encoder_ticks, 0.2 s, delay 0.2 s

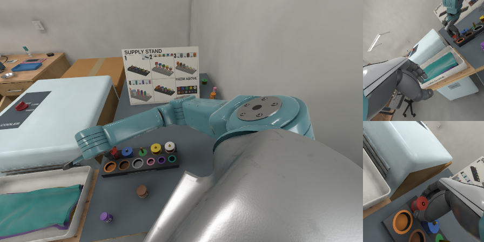R joints 60 33 -70 110 23 -104 96, 499 -174 41, 0 0 -100, 83 -55 0, 34, tips 15 22 124, 21 72 125, 4 72 125. L joints 83 82 -89 140 48 -38 40, 418 218 147, 20 -14 -97, -80 55 -25, 32, tips 15 -23 124, 21 -70 125, 4 -70 125. Torso joints 307. Base. Head -59 46. Camera 110 -69 524, 36 -60 -72, -86 -51 0
2732,2422,1249,3301,2315,861,3138,34,15,22,124,21,72,125,4,72,125,2996,2979,1034,3635,2599,1611,2505,32,15,-23,124,21,-70,125,4,-70,125,307,0,0,2048,1376,2570

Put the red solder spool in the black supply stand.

2732,2422,1250,3301,2315,861,3138,38,15,21,124,22,74,125,4,74,125,2996,2979,1034,3635,2599,1611,2505,31,15,-23,124,21,-71,125,4,-70,125,307,0,0,2048,1378,2570
